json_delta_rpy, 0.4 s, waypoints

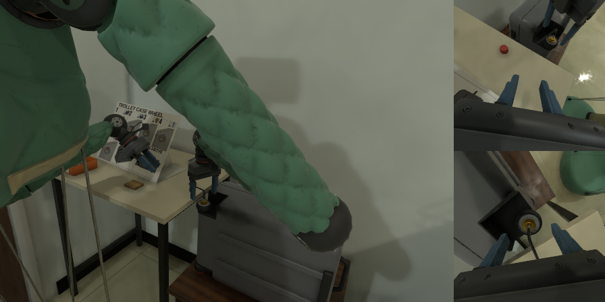R 576 -211 57, 0 0 -100, -82 57 0, 80. L 601 5 110, 12 -70 -70, -99 -17 0, 40. Base. Camera -261 -534 559, 90 27 -35, 31 -95 7

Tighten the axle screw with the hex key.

{"right": {"position": {"x": 37.0, "y": 26.5, "z": 5.1}, "rotation": {"roll": 0.3, "pitch": -0.3, "yaw": 3.1}}, "left": {"position": {"x": 0.0, "y": 0.1, "z": 0.1}}}
